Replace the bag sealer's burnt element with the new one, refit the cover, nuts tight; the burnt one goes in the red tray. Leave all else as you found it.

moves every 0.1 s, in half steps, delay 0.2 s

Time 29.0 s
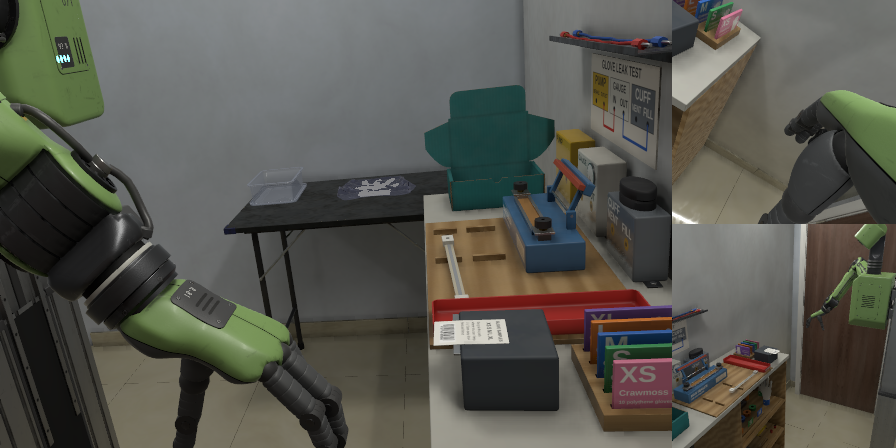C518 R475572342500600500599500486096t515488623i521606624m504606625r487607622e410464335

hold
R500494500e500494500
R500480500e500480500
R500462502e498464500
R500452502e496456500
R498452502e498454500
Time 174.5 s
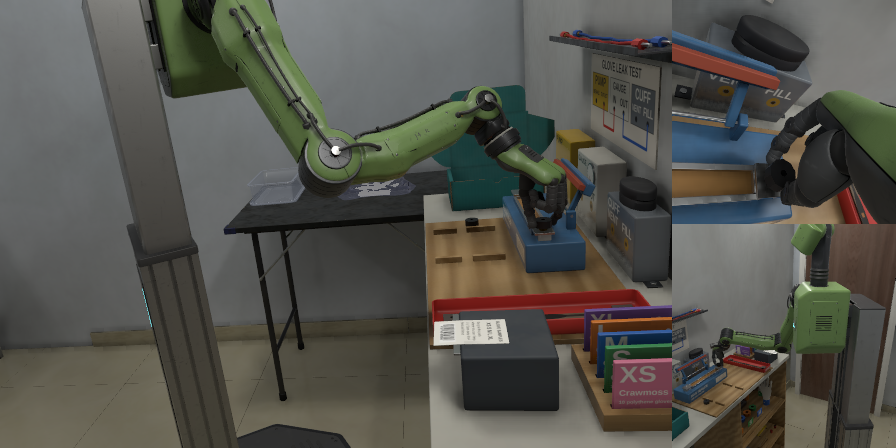C518 R580590493501600500580499440004t501533623i527560625m507544572r490541564e491551479

Rt516507498i493493498
Ri494492498
Rt514510498
Rt511508499i498492498
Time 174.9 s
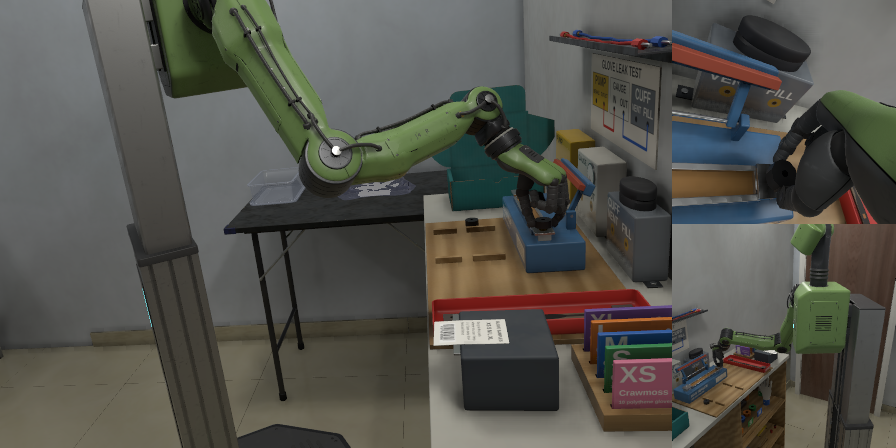C518 R580590493501600500580499440010t506529623i519564625m507544572r490541564e491551479

Rt510501500i498499499
Rt510495501i497506500
Rt509495500
Ri499504500
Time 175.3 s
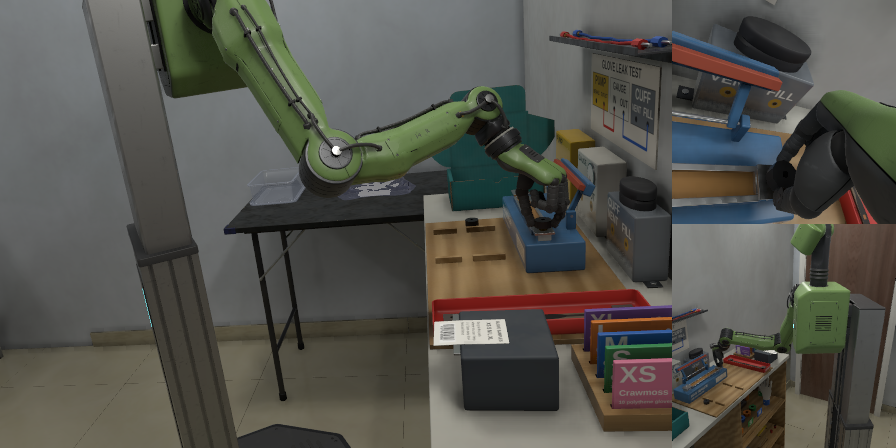C518 R580590493501600500580499440013t511527624i516566626m507544572r490541564e491551479

Rt500498500
Rt499499500
Rt499500500
hold
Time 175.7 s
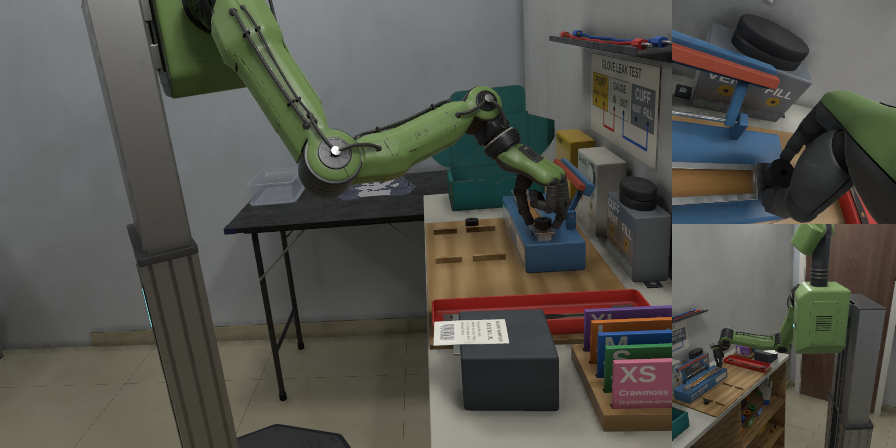C518 R580590492501600500580500439020t516523624i515571626m506544573r490541565e491551479

Rt499500501m499500502r500499502
hold
R500496500t499494501i500505500
R500482500498502501500
R498466505497500499500t500496500
R493456522497492499500i500501500
R488462541497482499500
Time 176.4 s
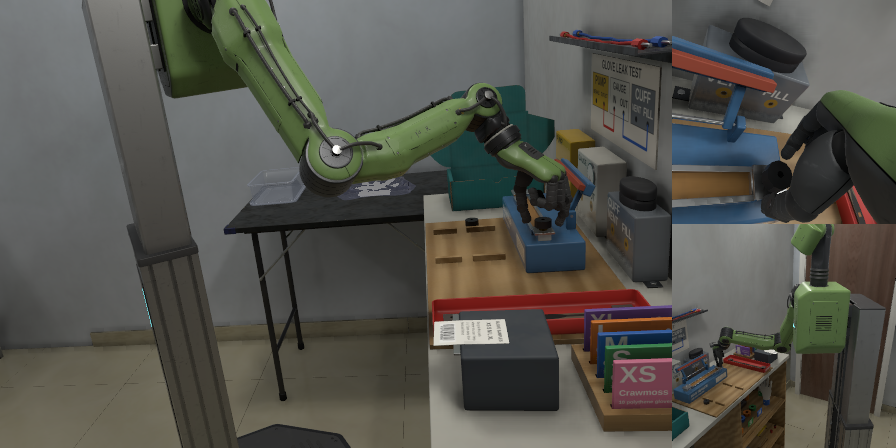C518 R580587493501600499579499439027t515518625i515576626m506544574r490540566e492551479

R481480565501472502500
R476502579503466503500
R474516584503464503500
R475520582503462501500
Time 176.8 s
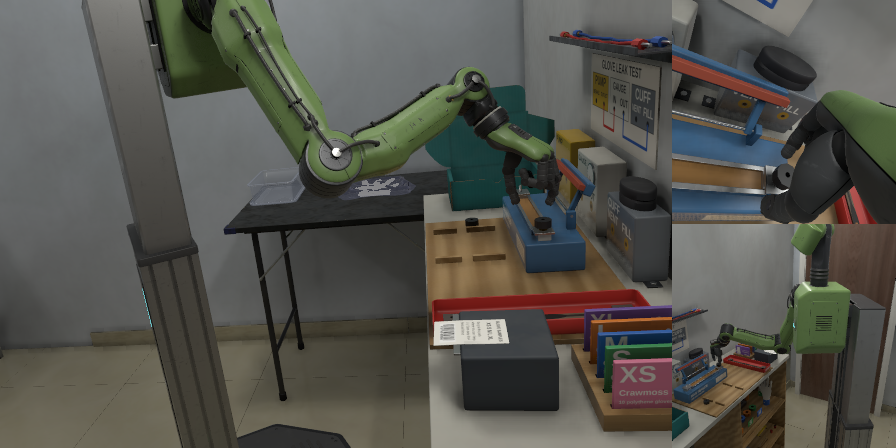C518 R576582504501600499589499454027t515518625i515576626m506544574r490540566e490553482

R478520579502462499500
R478522577500462500500
R478524577500462500500
R476526577500462500500
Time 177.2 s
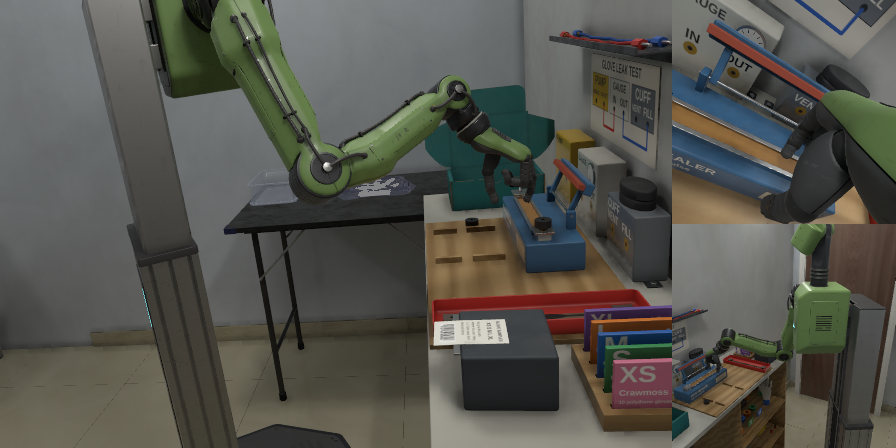C518 R572586520500600500598500479027t515518625i515576626m506544574r490540566e485559491

R476526579500462500500
R476528579498462501500
R476530579500464500500
R478532577500468500500
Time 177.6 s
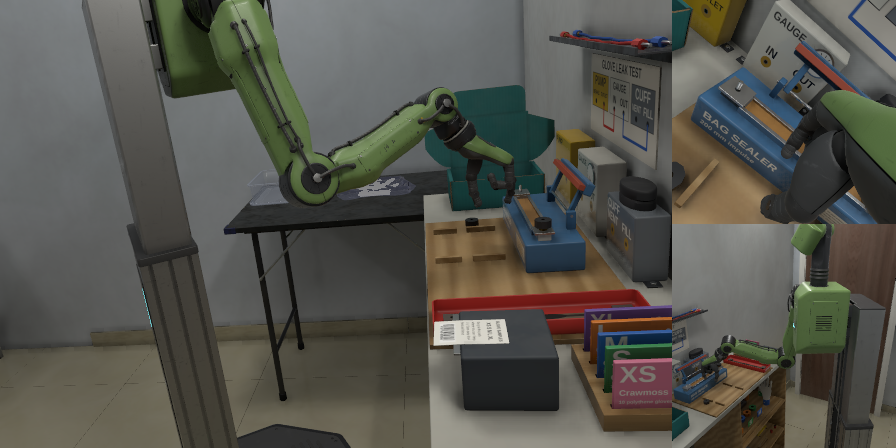C518 R567592535500600499600500506027t515518625i515576626m506544574r490540566e479563501

R480532567500474500500
R483528558502480499500
R485522544503486501500
R489516534503490501500
